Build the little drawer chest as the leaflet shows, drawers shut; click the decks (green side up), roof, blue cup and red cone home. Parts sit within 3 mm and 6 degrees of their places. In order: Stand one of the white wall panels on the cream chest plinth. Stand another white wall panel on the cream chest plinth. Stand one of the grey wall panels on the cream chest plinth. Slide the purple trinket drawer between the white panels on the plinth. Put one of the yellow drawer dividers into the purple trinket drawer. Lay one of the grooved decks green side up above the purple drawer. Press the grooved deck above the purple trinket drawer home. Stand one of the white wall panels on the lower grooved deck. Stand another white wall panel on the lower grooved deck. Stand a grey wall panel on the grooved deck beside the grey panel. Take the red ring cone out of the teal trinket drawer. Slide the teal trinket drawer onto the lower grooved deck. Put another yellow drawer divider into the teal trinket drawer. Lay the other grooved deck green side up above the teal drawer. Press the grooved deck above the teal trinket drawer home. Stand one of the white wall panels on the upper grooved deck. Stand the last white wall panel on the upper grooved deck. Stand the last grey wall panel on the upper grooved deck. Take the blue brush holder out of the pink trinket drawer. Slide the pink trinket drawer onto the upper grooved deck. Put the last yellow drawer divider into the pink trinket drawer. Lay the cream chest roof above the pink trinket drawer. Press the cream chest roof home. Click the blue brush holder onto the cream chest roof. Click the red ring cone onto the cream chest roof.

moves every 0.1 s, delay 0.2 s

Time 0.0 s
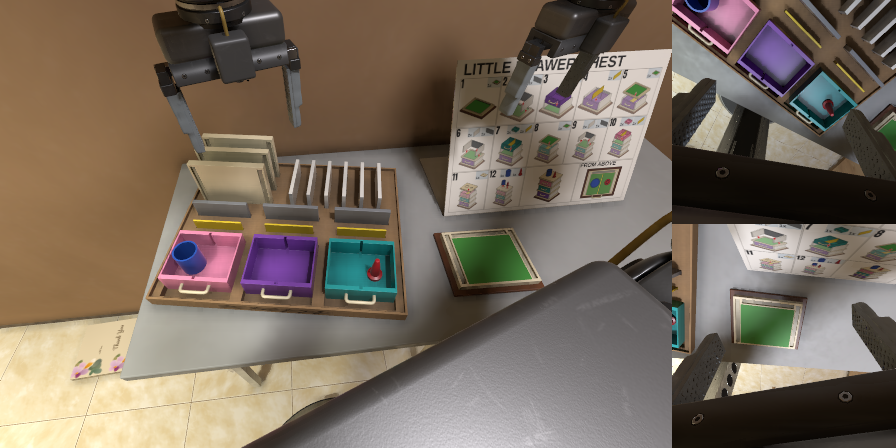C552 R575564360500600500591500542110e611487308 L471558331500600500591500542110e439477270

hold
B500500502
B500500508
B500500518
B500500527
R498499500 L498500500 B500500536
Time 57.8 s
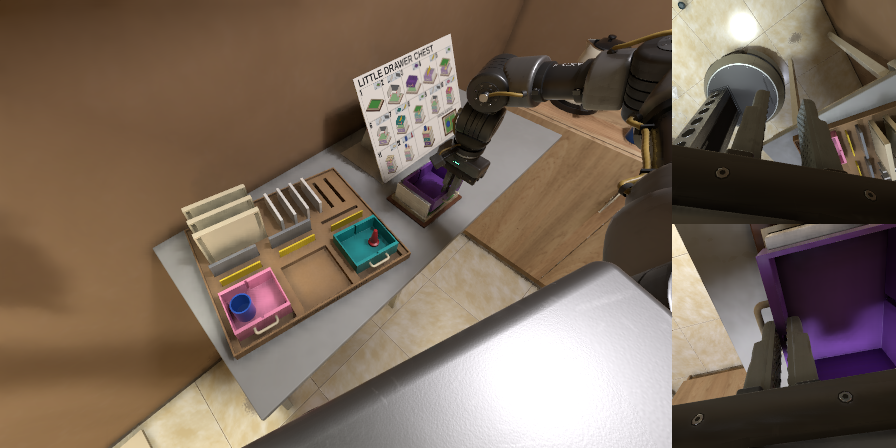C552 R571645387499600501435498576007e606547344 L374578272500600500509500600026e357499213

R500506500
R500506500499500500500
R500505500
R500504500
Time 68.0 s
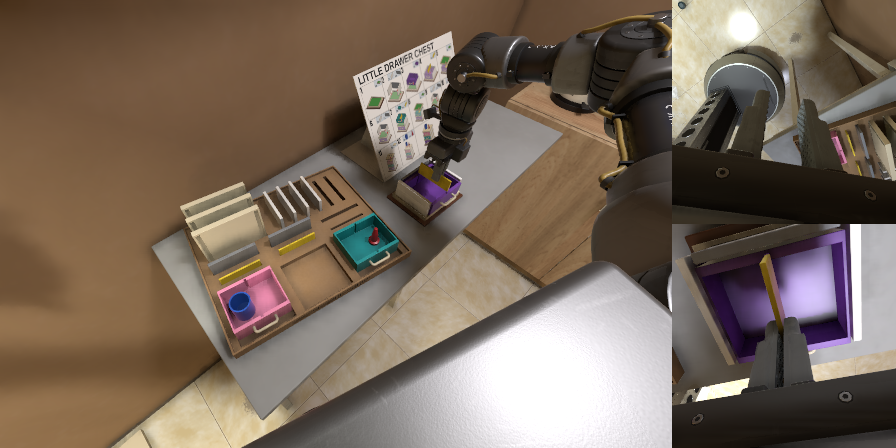C552 R564639396500600500576500565003e596546350 L374577272500600500509500600026e357498213

R500503499
R500504499500500501500
R500505500
R501506500
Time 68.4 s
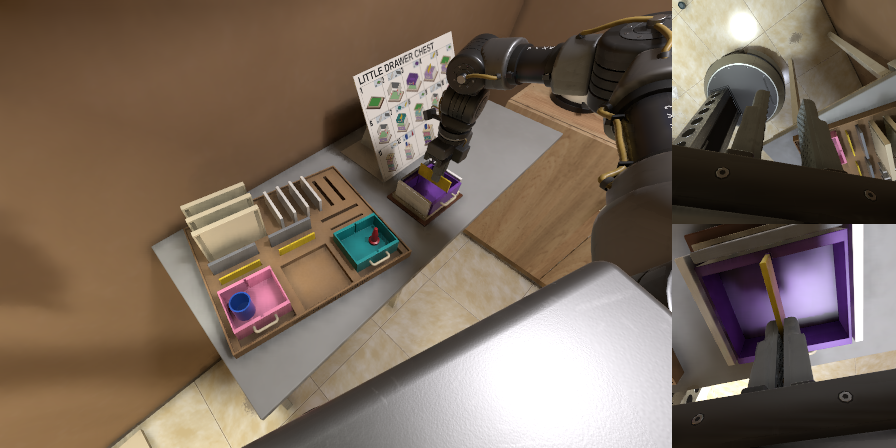C552 R564640395500600500576500565003e596546350 L374577272500600500509500600026e357498213

R500506500
R500506500
R499505500
R500506500
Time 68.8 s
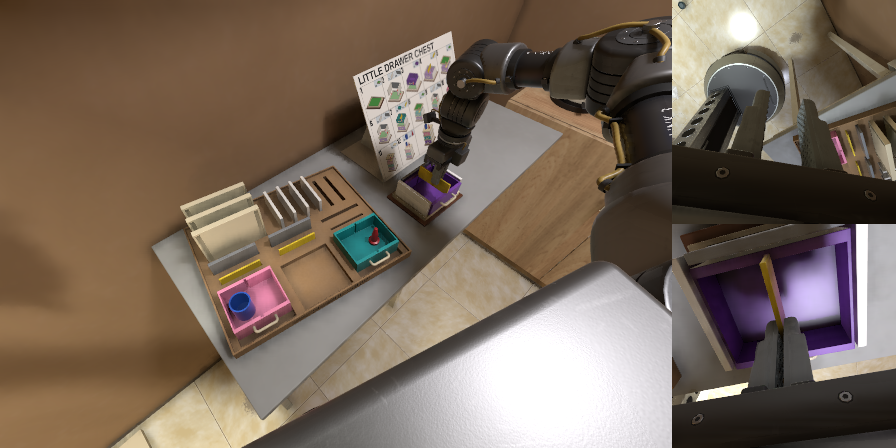C552 R564642395500600499576501565003e596547350 L374577272500600500509500600026e357498213

R500506499
R500506499
R500505500
R500505500
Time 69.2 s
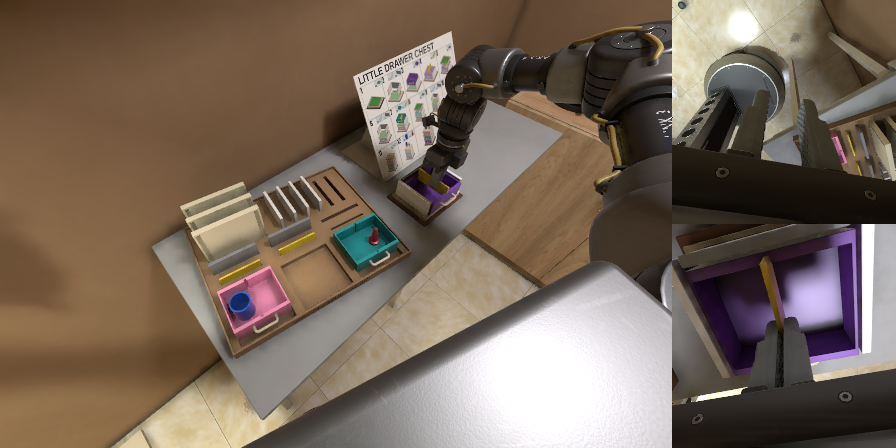C552 R564645395500600499576501565003e596549350 L374577272500600500509500600026e357498213

R500506500
R500506500
R500506500
R500505500
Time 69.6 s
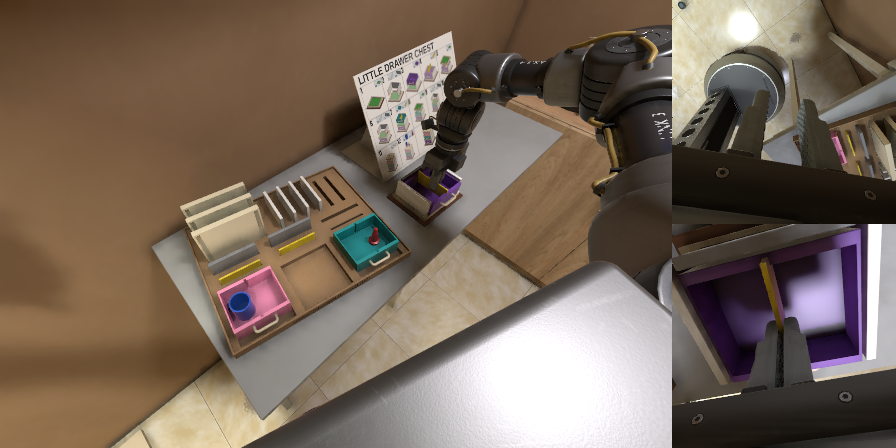C552 R564647395499600499576501565003e595550350 L374577272500600500509500600026e357498213

R500505500
R500504500
R500504500
R500503500
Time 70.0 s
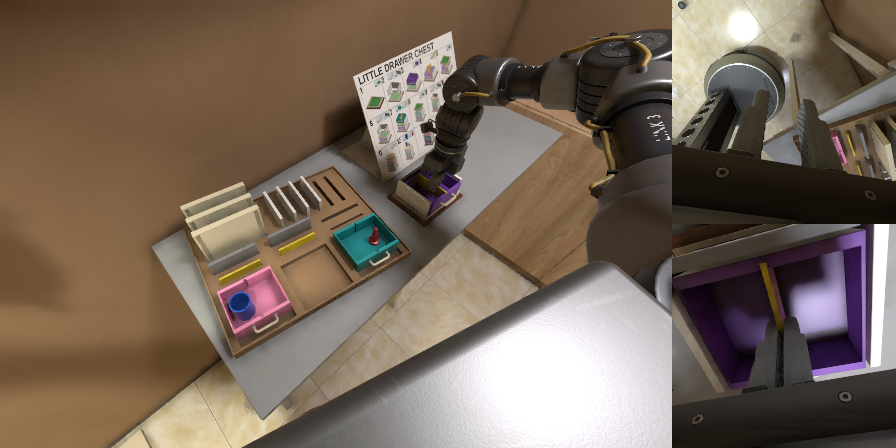C552 R564649395500600499576501565003e595552351 L374577272500600500509500600026e357498213

hold
hold
R500501499500500500513
hold
hold
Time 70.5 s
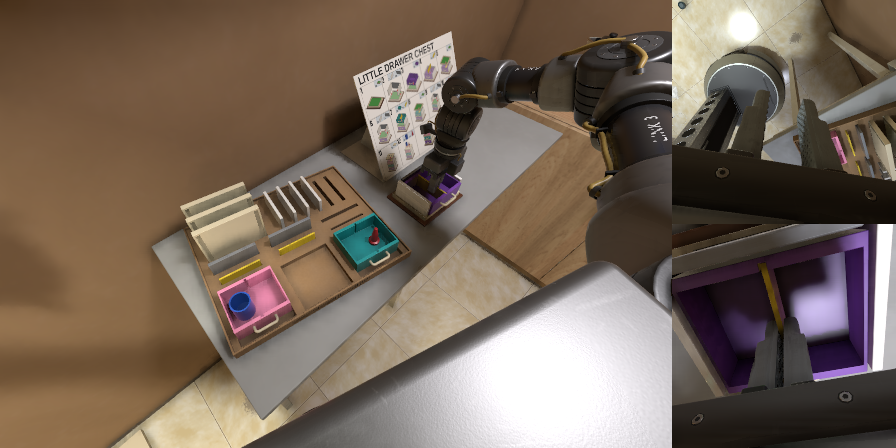C552 R564650396500600499576501565003e595552351 L374577272500600500509500600026e357498213

R500501500
hold
hold
hold
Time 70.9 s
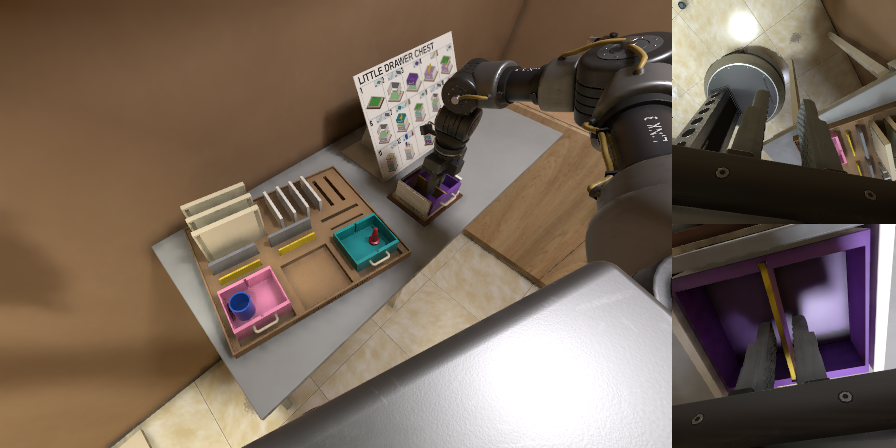C552 R564650395500600499576501565016e595552351 L374577272500600500509500600026e357498213

hold
R500494500
R500487500
R500476500
R500469500501500500500
R500463500e506477496
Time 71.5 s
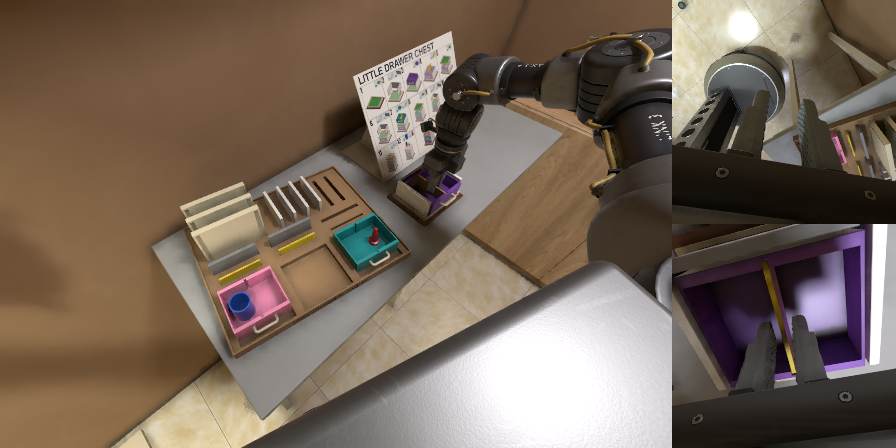C552 R564646395500600499576501565016e596550350 L374577272500600500509500600026e357498213

R500462500501500500500e505477496
R500469500e503482497
R500479500501500500500e502491498
R500490501
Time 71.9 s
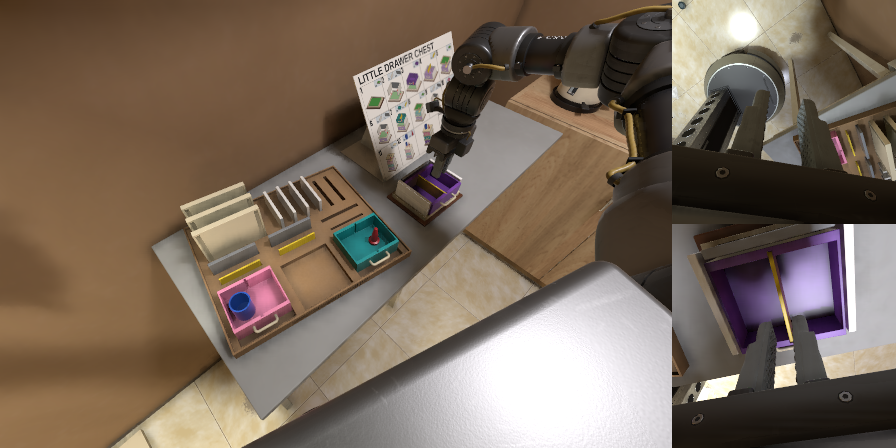C552 R564633396499600501576500565016e598543349 L374577272500600500509500600026e357498213

hold
hold
R500499500
hold
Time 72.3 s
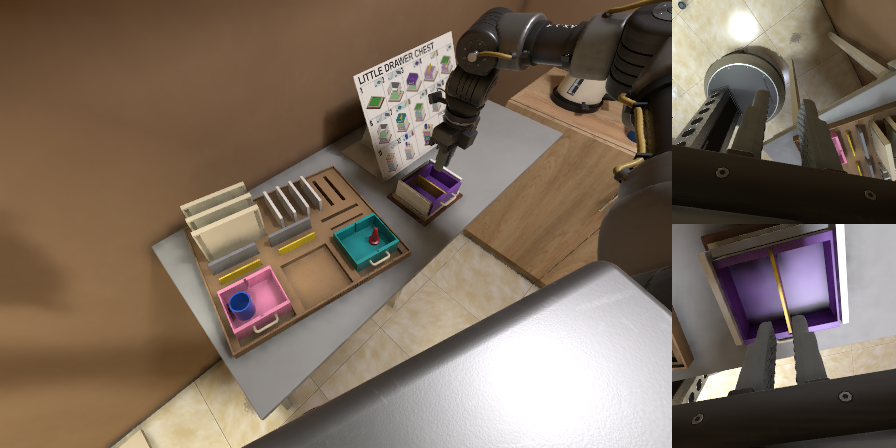C552 R564629396500600502576499565016e599541348 L374577272500600500509500600026e357498213

B500500495
B500500481
R501501500 B500500463
R503501500 L502499502 B500500451
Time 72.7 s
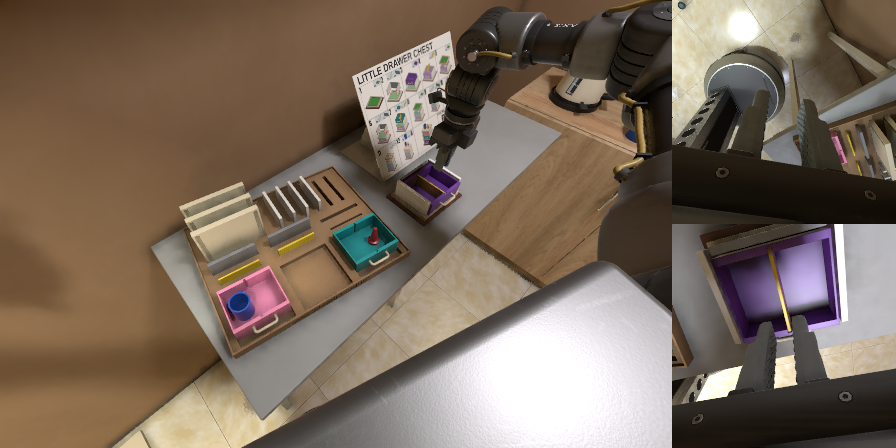C552 R564629396500600502576499565016e598541349 L374577272500600500509500600026e358498212

R504502500 B500500452
R502501500500500500500 B500500463
B500500482
R496498499 L497501497
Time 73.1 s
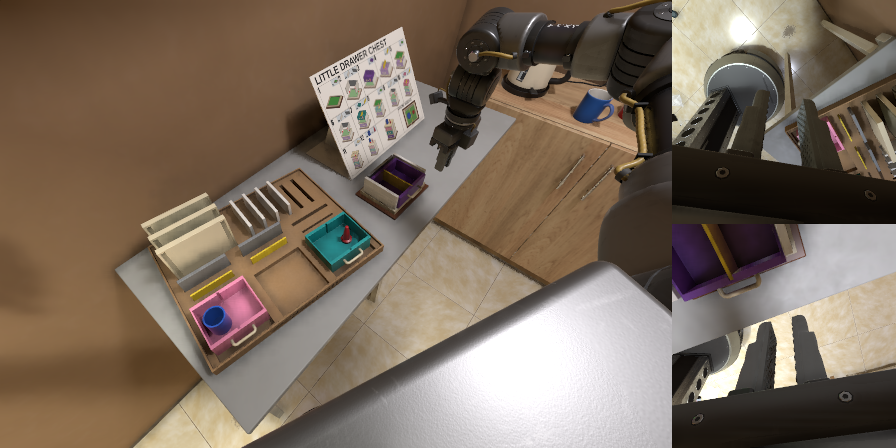C553 R564629395499600502576499565016e598541347 L374576272500600500509500600026e357498213

R495497499
L498501498
hold
hold
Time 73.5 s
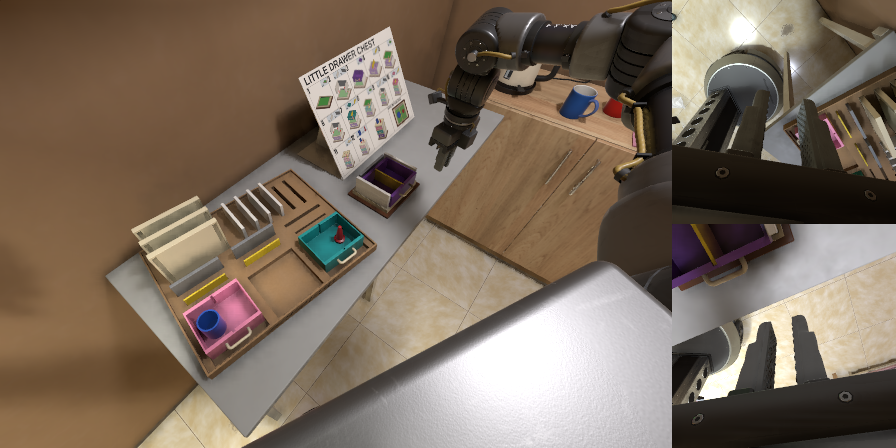C552 R564629396500600502576499565016e599541348 L374577272500600500509500600026e358498213

hold
hold
hold
hold
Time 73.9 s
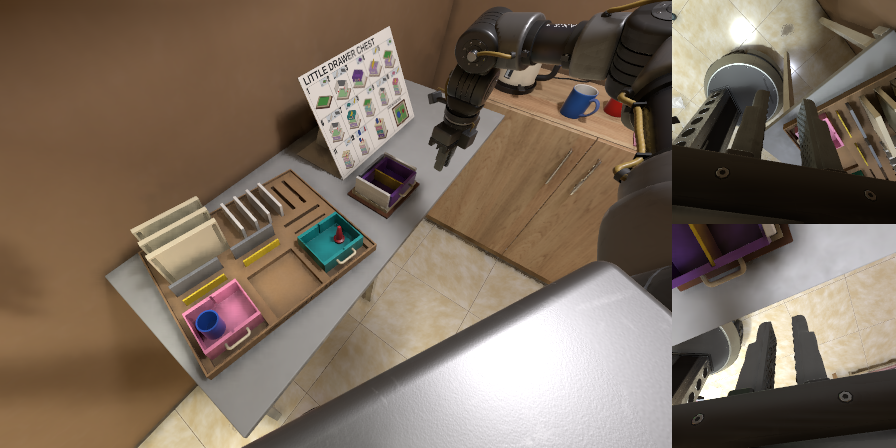C552 R564629396500600502576499565016e598541348 L374576272500600500509500600026e357498213

hold
R500495500500500500510
R497489499500499500500
R486485496500495500500e496486500
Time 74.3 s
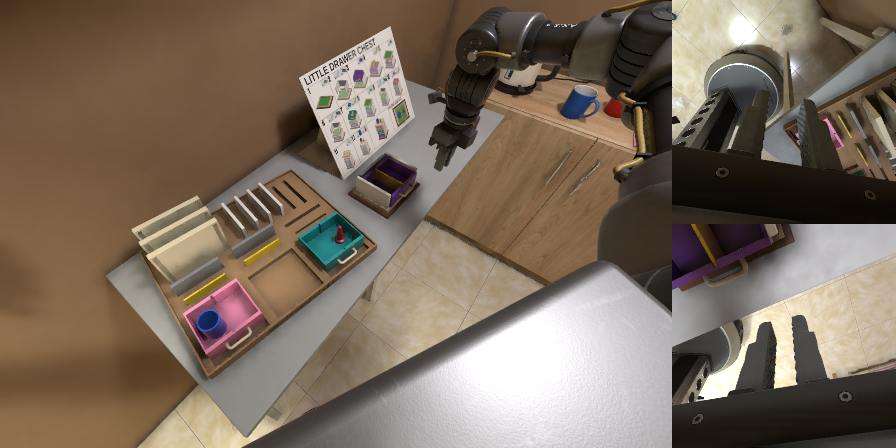C552 R564629396500600502576499565016e599541348 L374577272500600500509500600026e357498213

R474485492500491501500e489484503
R460490488500487501500e483487506
R451495485500484501500
R445498483500481501500
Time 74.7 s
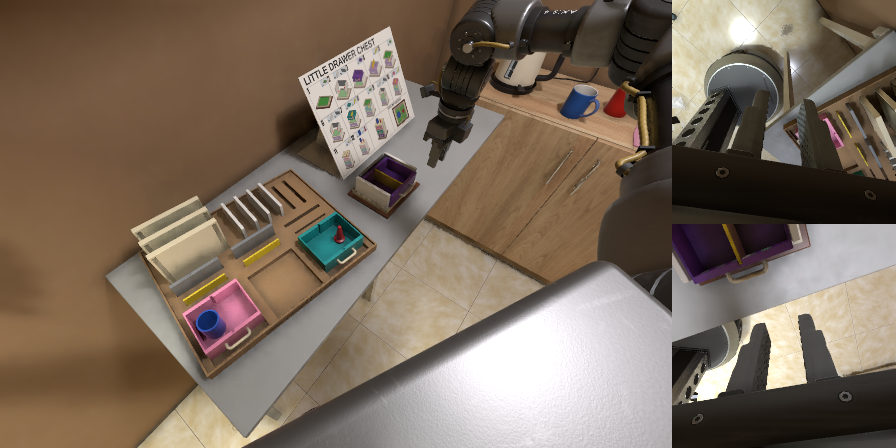C552 R555623393499600502569499573026e595535349 L374576272500600500509500600026e357498213

R444499483499480502500
R443498483499480502500
R443498482500481502500e464494510
R442498482500480502500
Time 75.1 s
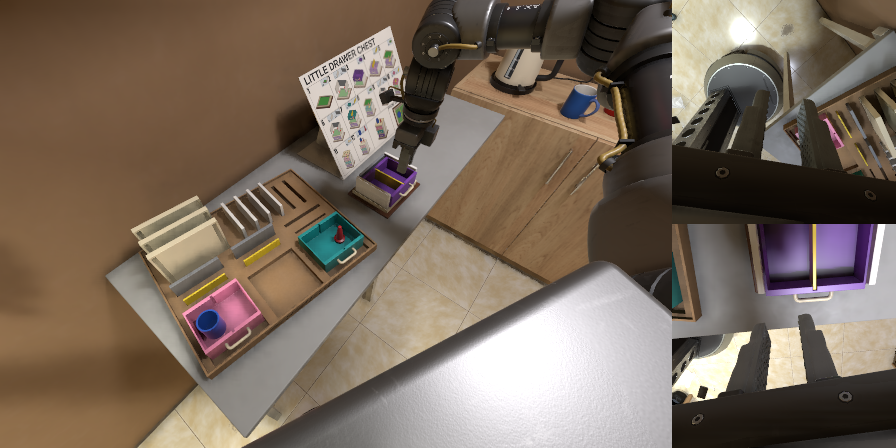C552 R536622387497600501550501586026e587534352 L374576272500600500509500600026e357498213

R443498482500480502500
R444498483500481501500
R444498483500481501500
R443498483500480502500e453496503
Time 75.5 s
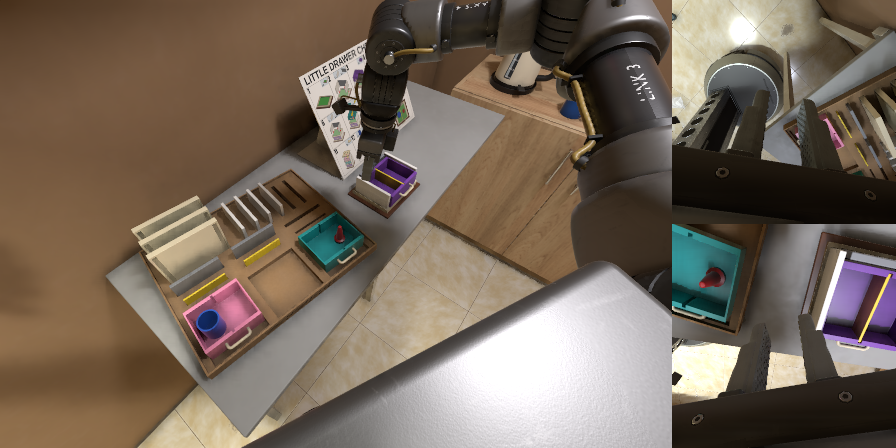C552 R514622381495600500525501597026e572533356 L374576272500600500509500600026e357498213

R444498483500480502500e453495500
R443498482500481502500e451496498
R443498482500481502500
R443498482500481502500
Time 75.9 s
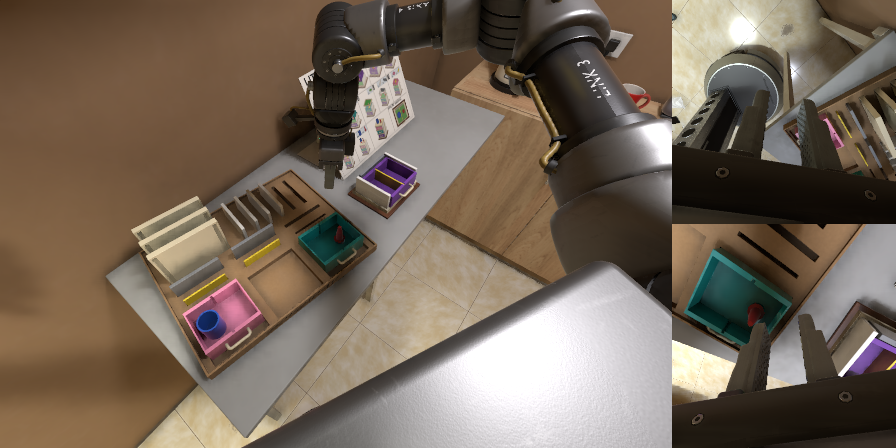C552 R489621373493600498496501600026e549531357 L374577272500600500509500600026e357498213

R443499483500480502500
R444498483500480502500
R443498482500480502500
R444498482500481501500
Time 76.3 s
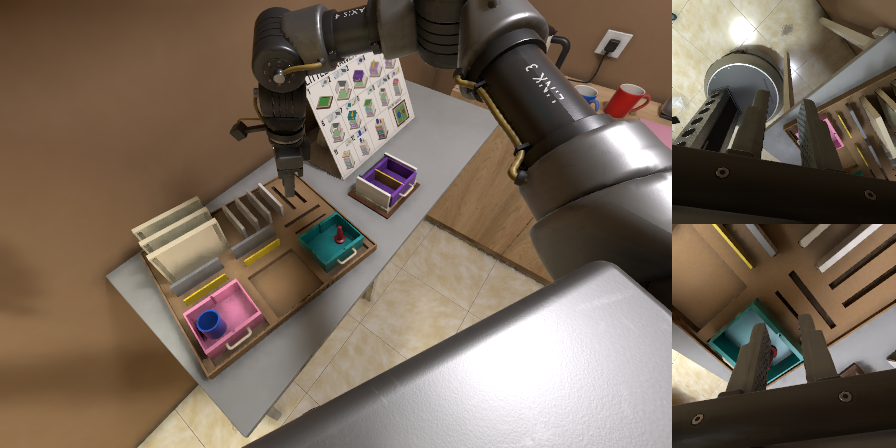C552 R466621366492600496469501595026e529532354 L374577272500600500509500600026e357498213

R444498482500481501500
R448498484500482502500
R453499485500484502500
R464507489500487502500
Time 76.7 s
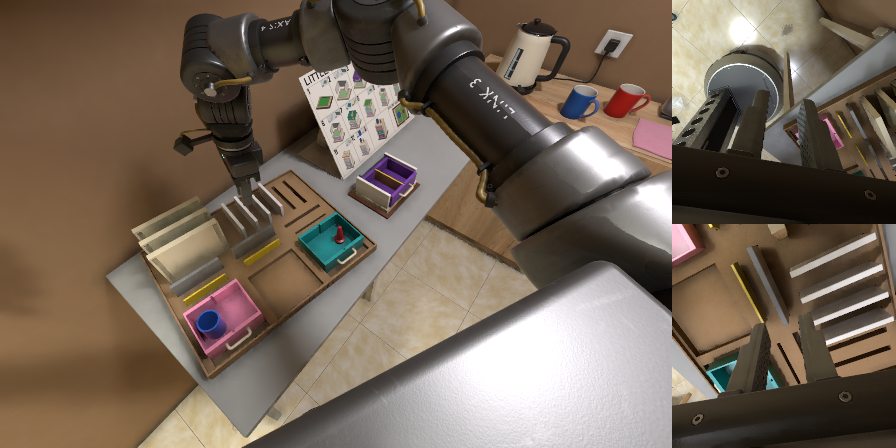C552 R447620360492599493448501586026e512532348 L374577272500600500509500600026e357498213

R475514492501491501500
R489517497
R497515499
R501510501
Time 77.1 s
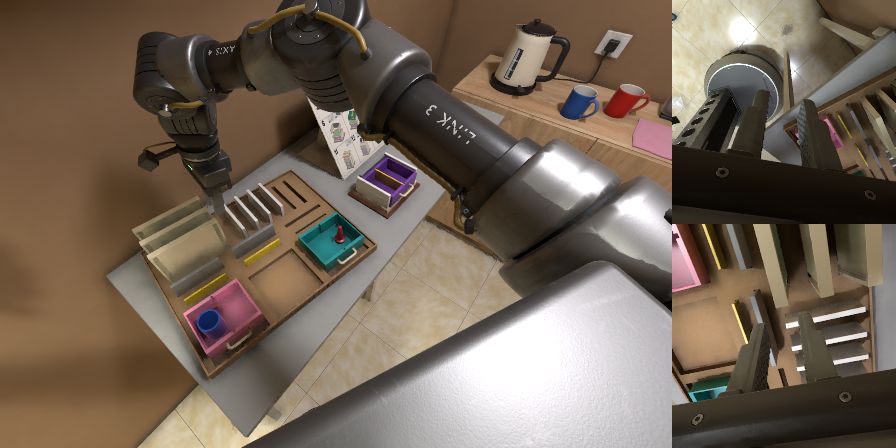C552 R434624356491599492435500576026e496537338 L374577272500600500509500600026e358498213

hold
hold
hold
R500504499
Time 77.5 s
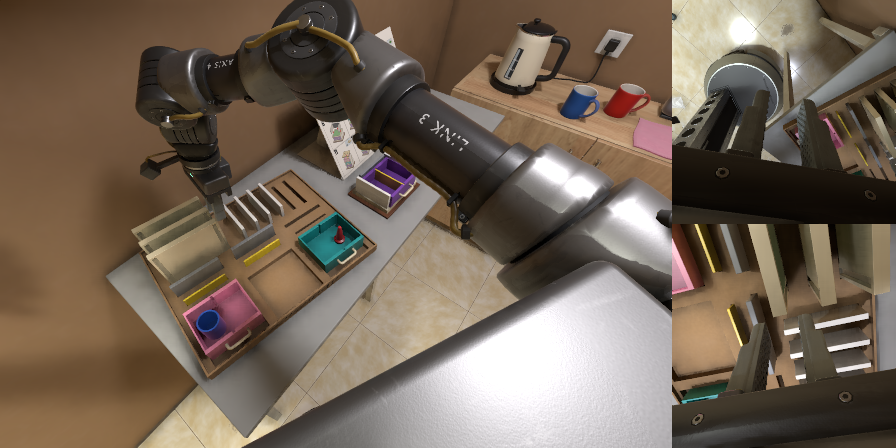C552 R433627356491599492435500576026e495539338 L374577272500600500509500600026e357498213

R500510499499499500500
R500518499
R500521499499499501500
R500520499
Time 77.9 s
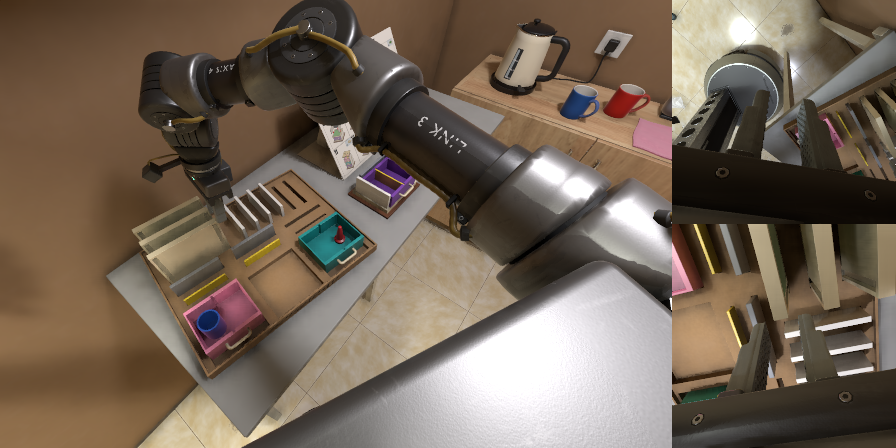C552 R433630356491599491434501576026e495542338 L374577272500600500509500600026e357498213

R501515499
hold
R501503500
hold
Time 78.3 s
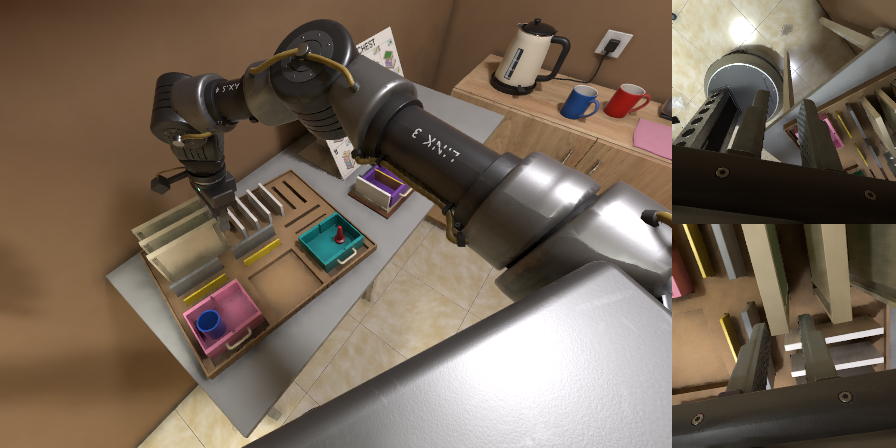C552 R433636355490599491434500575026e495546338 L374577272500600500509500600026e357498213

R500500500
hold
hold
R500500500
R500501500500500500482
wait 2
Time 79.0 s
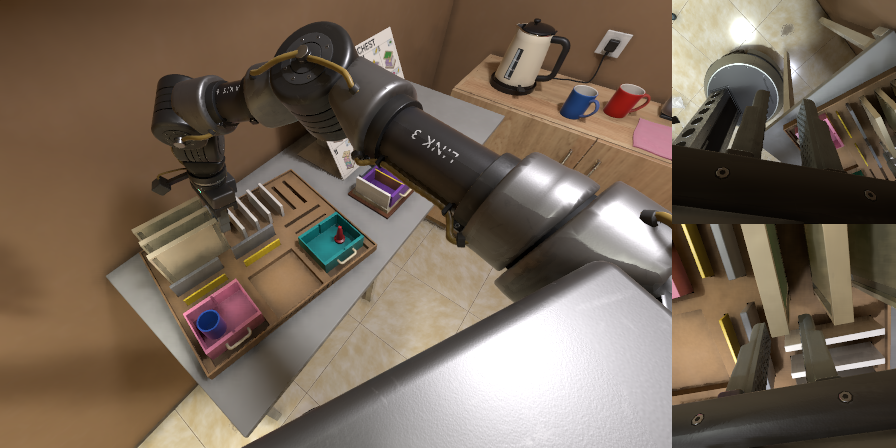C552 R433637356490599491434500575026e495546338 L374577272500600500509500600026e357498213

hold
hold
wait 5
R500493500
R501486500
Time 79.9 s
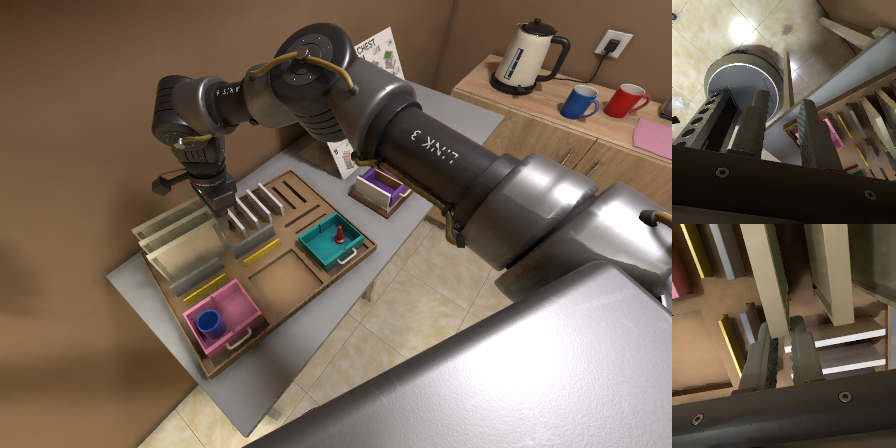C552 R433637356490599491434500575013e495546338 L374577272500600500509500600026e357498213

R501476500
R505471500501500501500
R514470501503500504500e528473517
R526473502506499506500e548471527
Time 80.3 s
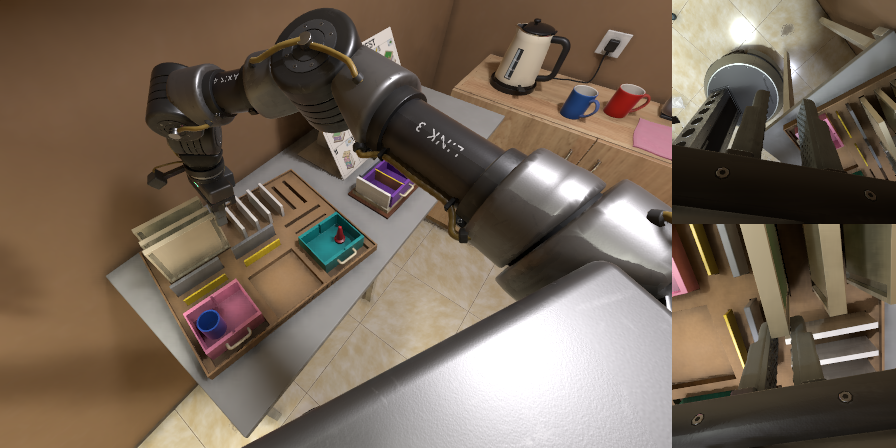C552 R434631356490599492434500575013e496543338 L374577272500600500509500600026e357498213

R537471503509499510500e564471532
R544468503510499512500e574472530
R548467504511499513500
R550469505512498513500
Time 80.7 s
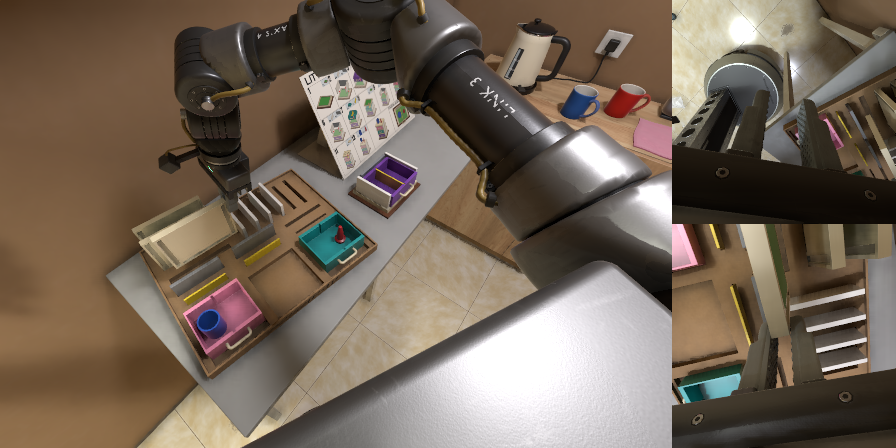C552 R446618357479598504435483574013e519529350 L374577272500600500509500600026e357498213

R550474509512498513500
R551481513513498513500
R553490520513498514500e582507504
R553497524513498514500e584518500
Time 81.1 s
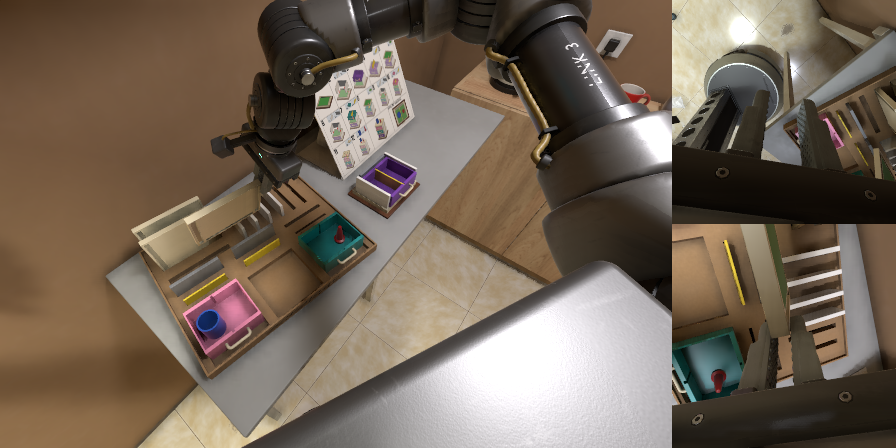C552 R464608360464592518438462568013e542524355 L374577272500600500509500600026e357498213

R551505528513499514500e584530495
R549511530513499513500e582540489
R547516531512499513500e582546480
R545516532512498513500e576547473
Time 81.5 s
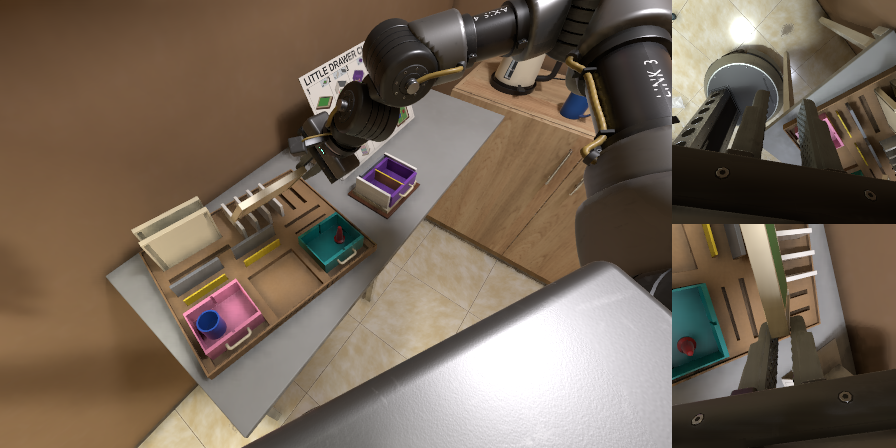C552 R486609371446577534447437557013e582535354 L374577272500600500509500600026e357498213

R546516532512499513500e569544468
R546515532513499513500e558537465 Le500500500
R547516532513499513500e548532465
R546516532513499513500e537527469
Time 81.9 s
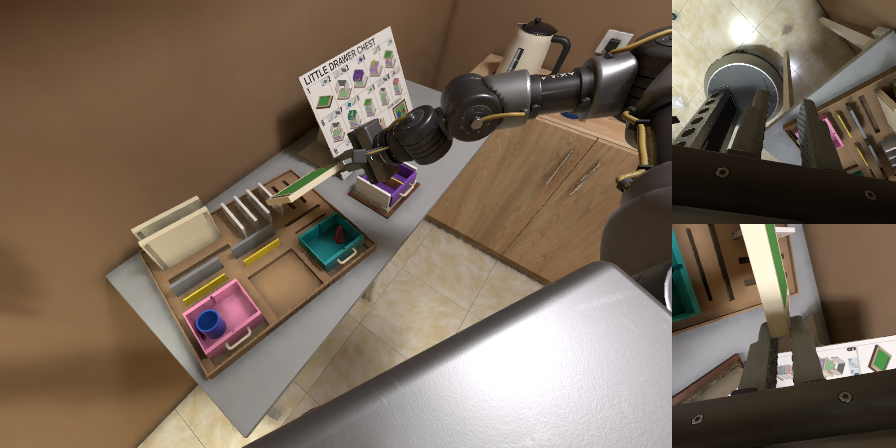C552 R504614383434560544458421544013e609551342 L374576272500600500509500600026e357498213

R546516532512499513500e527521475
R546515533513499514500e517519482
R547515532513499513500e508520489
R547515531513499513500e501522495
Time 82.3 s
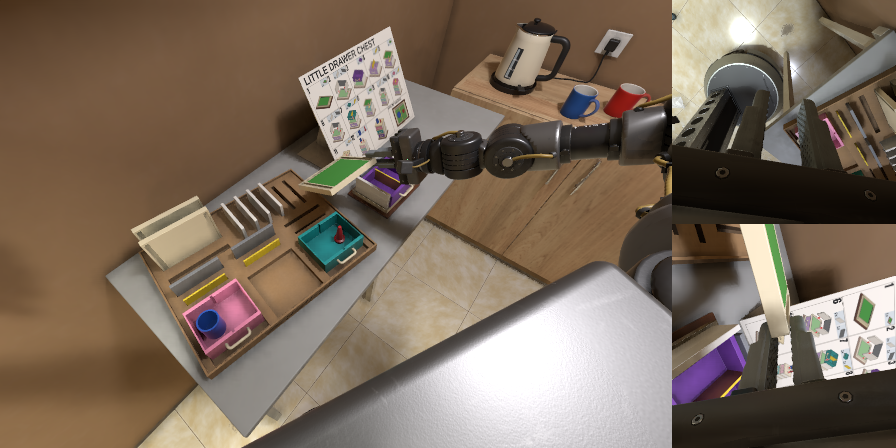C552 R522621396424540552472409529013e621560332 L374576272500600500509500600026e357498213

R547515531513499513500
R546515531513499513500
R543513529512499512500
R539513525510499511500
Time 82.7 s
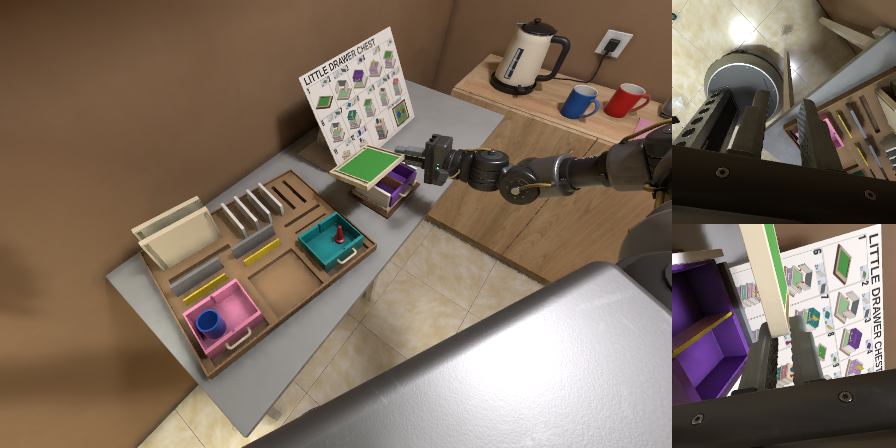C552 R541627408418517555488401512013e619570331 L374577272500600500509500600026e357498213

R528516518508500508500
R517521512505501505500
R507521506
R502517502501501502500
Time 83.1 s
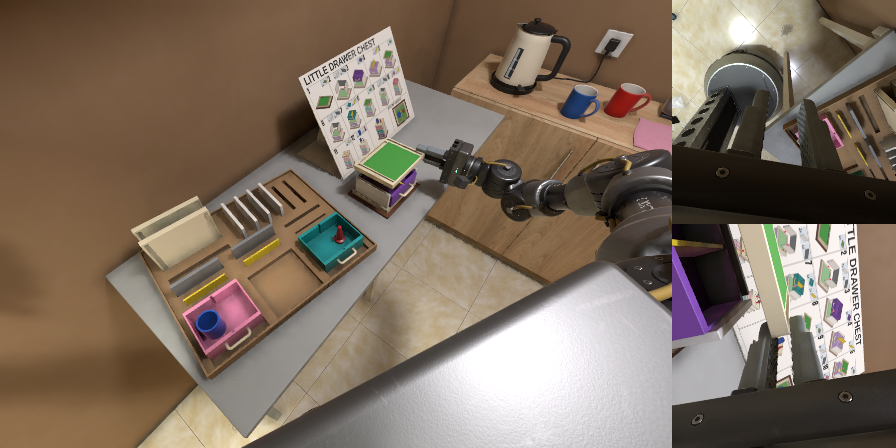C552 R553633415416502554498400501013e612584332 L374576272500600500509500600026e357498213

R499509500
R499503500
hold
R499500500499500501500
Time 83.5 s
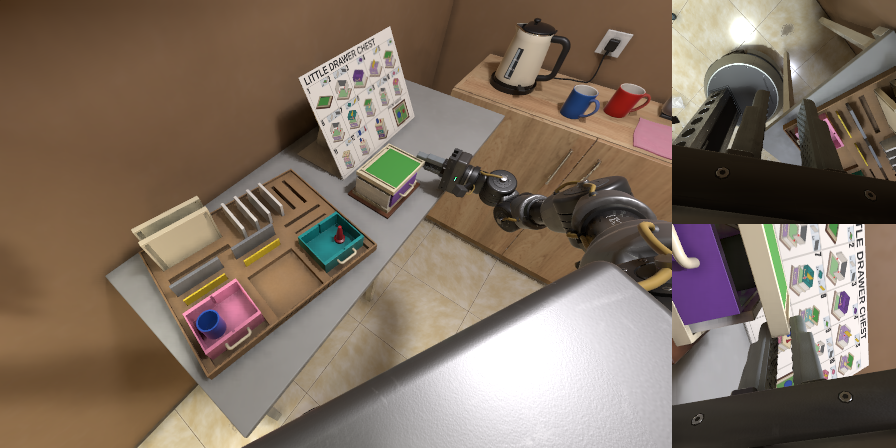C552 R555639416417500555500400499013e605596330 L374577272500600500509500600026e357498213

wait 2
R498501500
R496503499499499501500
R494504499
R495504499499499502500
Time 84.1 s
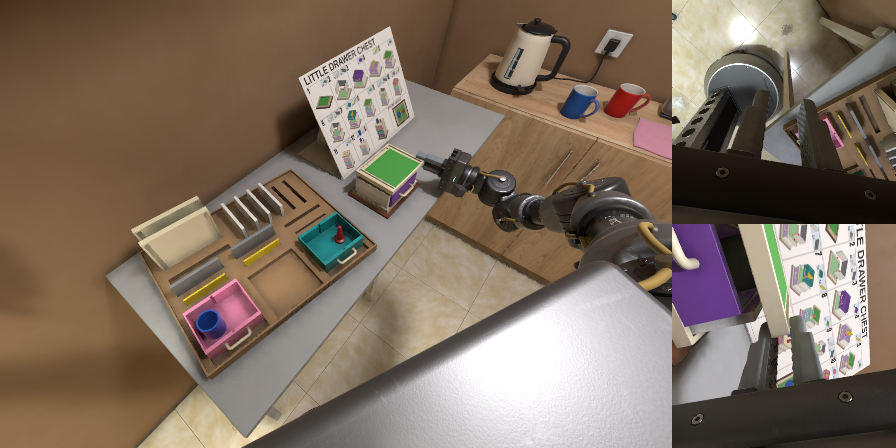C552 R554639416416500555500400501013e604597331 L374577272500600500509500600026e357498213

R497502500
hold
hold
hold
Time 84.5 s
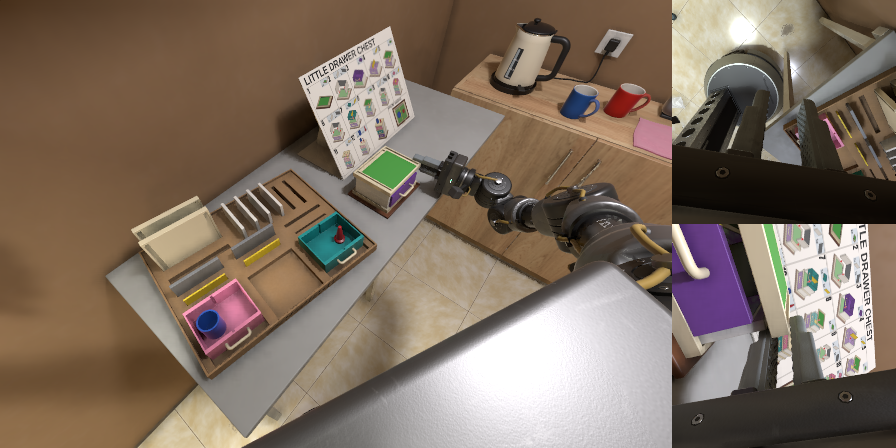C552 R552641416416499554502400501013e603599330 L374577272500600500509500600026e357498213

R500500499500500500500
hold
R500500500501500500500
R501501500
R500502499
R500502499
R500502500
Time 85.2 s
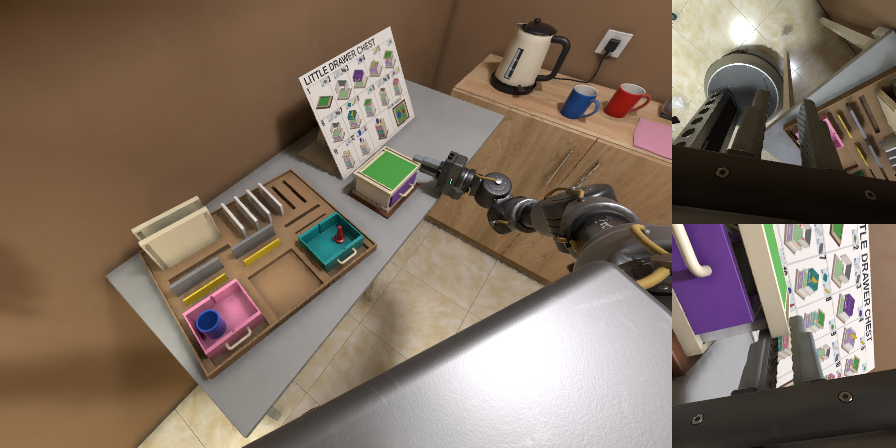C552 R553641416416499554501400500013e602600330 L374577272500600500509500600026e357498213

R500502500
hold
R500501500
hold
